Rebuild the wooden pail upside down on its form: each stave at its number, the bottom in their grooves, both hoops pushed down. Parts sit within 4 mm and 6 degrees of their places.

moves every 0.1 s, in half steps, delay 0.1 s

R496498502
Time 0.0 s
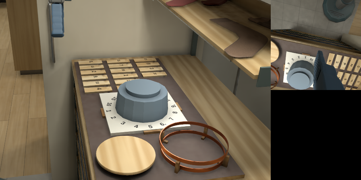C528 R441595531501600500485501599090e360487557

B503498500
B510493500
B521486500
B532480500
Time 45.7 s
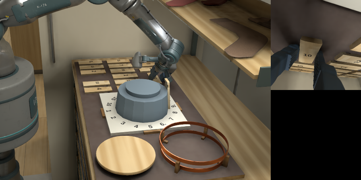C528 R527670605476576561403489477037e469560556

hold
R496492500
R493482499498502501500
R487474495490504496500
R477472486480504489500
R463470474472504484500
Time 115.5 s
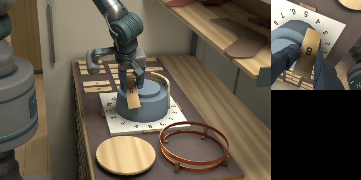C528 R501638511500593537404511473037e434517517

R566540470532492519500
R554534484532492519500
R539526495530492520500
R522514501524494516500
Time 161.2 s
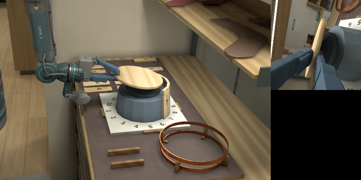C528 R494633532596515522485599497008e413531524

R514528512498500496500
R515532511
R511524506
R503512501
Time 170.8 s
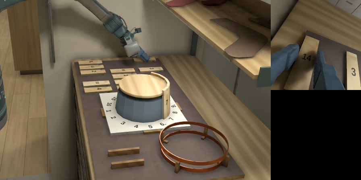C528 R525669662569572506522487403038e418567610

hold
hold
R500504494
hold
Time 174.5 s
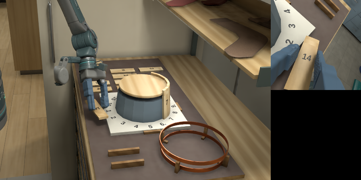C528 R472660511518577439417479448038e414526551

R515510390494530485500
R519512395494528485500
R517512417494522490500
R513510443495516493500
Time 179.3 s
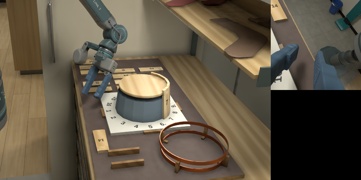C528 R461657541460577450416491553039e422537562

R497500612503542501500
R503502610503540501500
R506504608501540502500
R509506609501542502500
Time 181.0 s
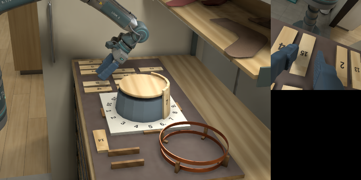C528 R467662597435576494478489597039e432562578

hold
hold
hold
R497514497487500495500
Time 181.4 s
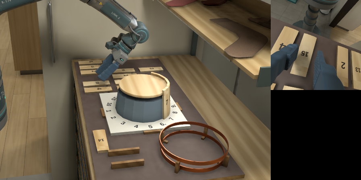C528 R468663596435576494478489597039e432562578

R497528493476500489500
R496534495479500491500
R498526496491500495500
R499516498
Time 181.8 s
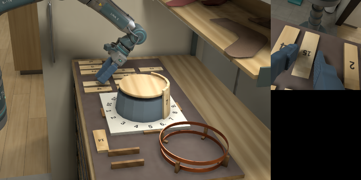C528 R467668596439577485478502598039e432564581

R499506498
R497500503502500499500
R496498506503500501500
R495498509507500501500
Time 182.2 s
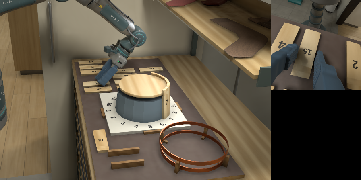C528 R467670596439578485478501598040e432565581

R496498506510500502503
R497498503514500503500
R496500502514500503500
R497502499514500503500
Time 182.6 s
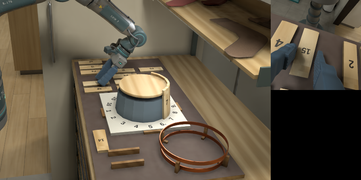C528 R467670597438578490478494597043e432565580

R497502497512500502500
R498502496507500501500
hold
R497502499503500501485
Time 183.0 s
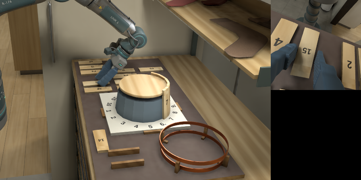C528 R467670597437578494478489597042e433565578

hold
hold
hold
R496502502
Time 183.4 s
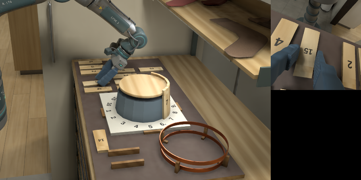C528 R467670597437577495478488597037e433565578

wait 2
R496492502
R497482499502500499500
R502472490504504488500
R508466477505508476500
R512464467506512467500
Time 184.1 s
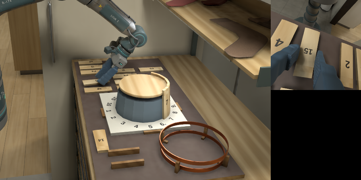C528 R468668597439579496478488597037e432561577

R514466462507512465500
R516468461506514463500
R517470463506514463500
R518470464506514463500
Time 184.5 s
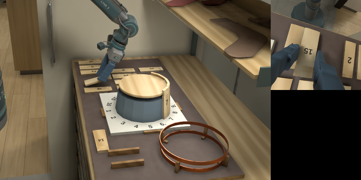C528 R471661590459591505484488598037e424542570

R516472465506514463500
R517472467506516463500
R515474468504516464500
R515476470504516464500
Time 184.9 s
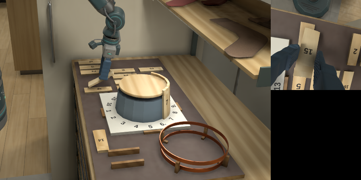C528 R474656583485598512491487599037e415528563

R514478472502516464500
R514478472502518462500
R514478472502518462500
R516482472500518463500
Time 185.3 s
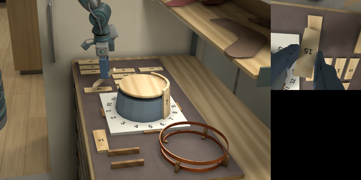C528 R478652577511598514499486599037e406518559

R517484473499520466500
R518488475499522466500
R517488473497522467500
R517492469493522468500
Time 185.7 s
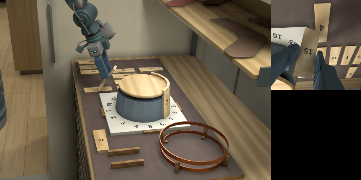C528 R481648571537592511509484598037e400513558

R522496469489524470500
R522502469489526470500
R521502467486528471500
R521502467485528474500
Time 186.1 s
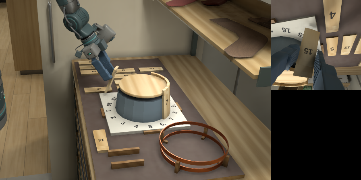C528 R486648565556583498522487597037e400513560

R518504471483528479500
R513502479485524485500
R507500486489518489500
R501498493495510493500
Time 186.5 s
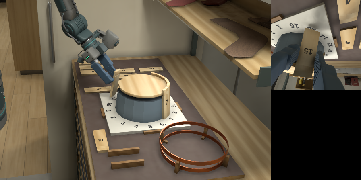C528 R490649560565573479538492592037e404517565

hold
hold
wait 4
R498496501
hold
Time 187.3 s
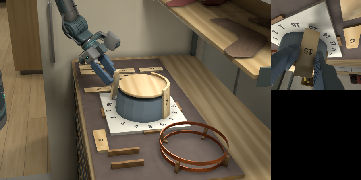C528 R490649559566570474542493590037e405519566

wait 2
R516506487
R530512479
R532512478
R516506487
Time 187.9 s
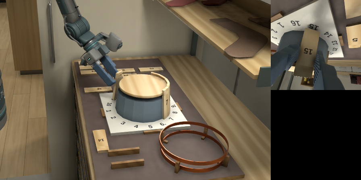C528 R494650557566570474542493590037e407520565

R504502494
R500502500499500498510
R498500501499500498508
hold
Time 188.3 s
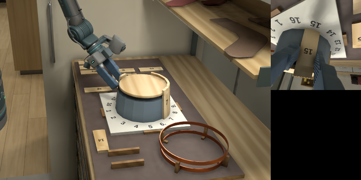C528 R496651555567570474542493590037e409522564

hold
hold
R497498503
hold
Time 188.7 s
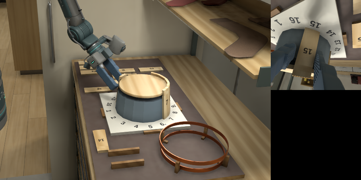C528 R496652555567570474542493590045e409522564

R497498503
hold
hold
hold
R487494505
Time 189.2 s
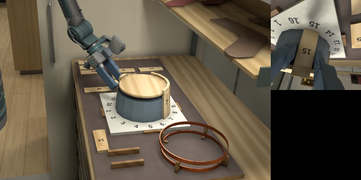C528 R496652556567570474542493590045e409522565

R476490515503498501503
R474490526507490506500
R479492533514482512500
R478500546518476516500
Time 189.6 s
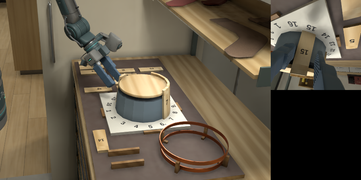C528 R492650560566572479538492592048e407520565

R475504558517474521500
R470508567516472524500
R469508571515472526500
R465510571512474530500
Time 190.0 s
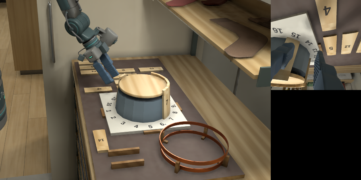C528 R488652572557582499523485596048e403517563

R466512573511474530500
R467514570509474531500
R466512569507476532500
R465512567503476533500
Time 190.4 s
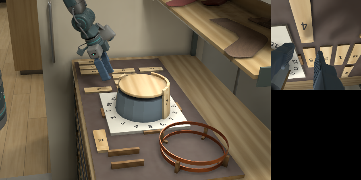C528 R481655586538592513509482598048e403517565

R464512563501476534500
R465514560499478535500
R466512558499480533500
R464512559497480534500
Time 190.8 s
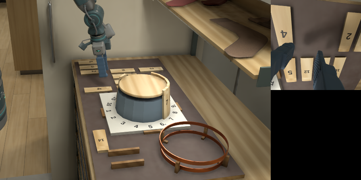C528 R474658599513598517498483599048e407521570

R464510559495480535500
R465508560495480535500
R463508561493480535500
R462508564492480534500
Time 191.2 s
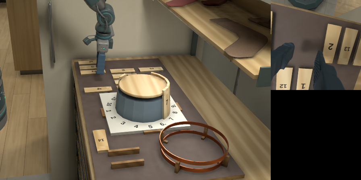C528 R467661611487598513488486598048e412528577

R462508566492480532500
R469508556494484526500
R478510542497488519500
R489506520499494509500
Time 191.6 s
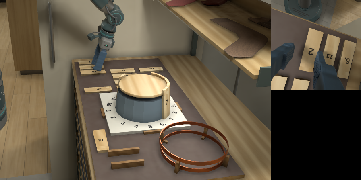C528 R461663623466594504478488597048e416539588

hold
hold
hold
hold
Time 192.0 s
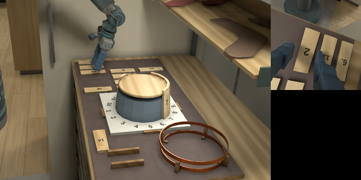C528 R460664625464593503477488597048e418542590

R498514501503500501500
R498528501505500502500
R497534499504500500500
R498526496
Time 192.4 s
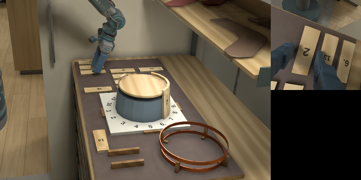C528 R460668626463593505477485596048e419545590

R498516496
R500508496
hold
R498506496503500501480
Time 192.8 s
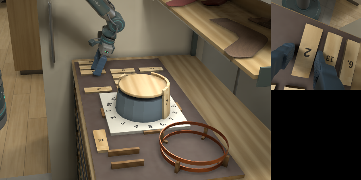C528 R460670625464593505477486596047e420546590

R498506496
hold
hold
hold
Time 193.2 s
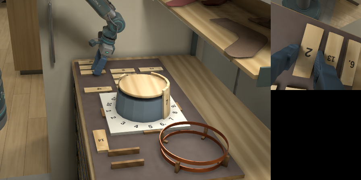C528 R461671625464593505478486596037e420547590

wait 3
R496494502
R497486497502500499500
R504476479500498489500
R511470454496498476500
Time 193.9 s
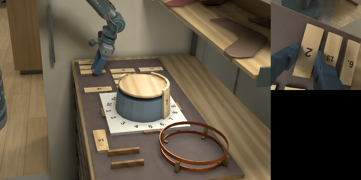C528 R460670625464593506477485596037e420546590

R517470432494498466500
R519472421493496464500
R522474417495494461500
R522476417495494461500
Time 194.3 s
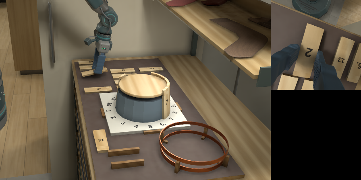C528 R464665613483598503473493596037e413533584

R521476420496492460500
R521476420497490462500
R521476422500490463500
R521478422502488462500
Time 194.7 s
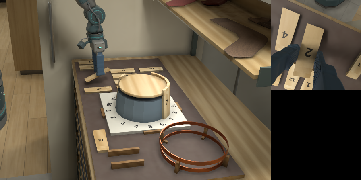C528 R468660597510600500467503594037e406522576

R520478422504488464500
R519476421507488465500
R521476420509488466500
R521478420514488466500
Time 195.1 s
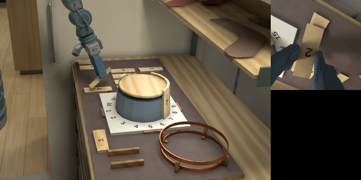C528 R472656582534594505461509592037e400515566

R521478420517488467500
R520476418520488470500
R520478418522488469500
R520480418524488470500
